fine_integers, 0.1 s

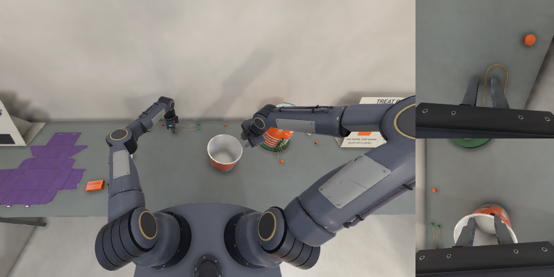R 446 -180 193, 22 9 -97, -91 -35 -24, 34. L 657 222 17, 0 0 -100, 100 9 0, 22. Base. Head 0 54. Camera 47 0 776, 58 0 -81, 0 -100 0
44587,-18018,19274,-24223,16589,-1980,3382,65748,22244,1665,-21164,-23202,12,2208,0,0,0,-15,9498

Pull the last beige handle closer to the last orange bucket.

44587,-18029,19272,-24222,16589,-1972,3383,65837,22241,1278,-21160,-23212,-17,2208,0,1,1,-5,9497
